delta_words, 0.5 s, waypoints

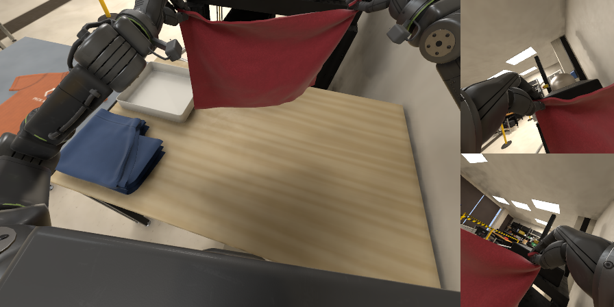R 265 181 495, -43 58 69, -8 -79 61, 0, tips 12 36 104, 19 42 106, 3 40 106, -11 38 102, -23 40 92. L -94 180 448, 41 53 74, 7 79 -61, 0, tips 13 -35 104, 18 -42 106, 3 -40 106, -11 -38 103, -23 -40 92. Base. Head 8 58. Camera 601, 0 85 53, 100 0 0

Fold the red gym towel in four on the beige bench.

R right 0t506534478i496479489m503488492r500500500l500500500 L right 0 open 1t506466478i497521489m501511493r500500500l500500500 B500500500 E501500
